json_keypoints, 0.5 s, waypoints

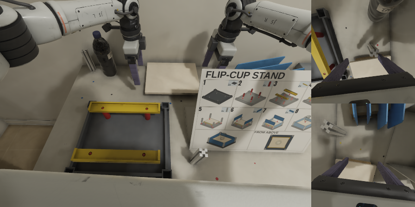R 608 -206 893, 0 4 -100, -100 -5 0, 115. L 600 103 893, 0 -5 -100, 100 0 0, 115. Base. Head 3 56. Camera 141 4 1330, 56 3 -83, 5 -100 0
{"right": {"points": [608.7, -211.2, 1013.1, 675.7, -202.8, 893.2, 541.1, -210.0, 893.3]}, "left": {"points": [601.0, 108.4, 1013.4, 668.0, 102.8, 893.2, 532.9, 102.7, 893.8]}, "base": [0.0, 0.0, 0.000], "head": [0.052, 0.979]}

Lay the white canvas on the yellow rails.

{"right": {"points": [609.3, -207.0, 996.8, 676.3, -198.3, 876.9, 541.7, -206.5, 876.9]}, "left": {"points": [600.8, 104.2, 995.8, 668.2, 99.7, 875.8, 533.1, 99.5, 876.0]}, "head": [0.051, 0.978]}
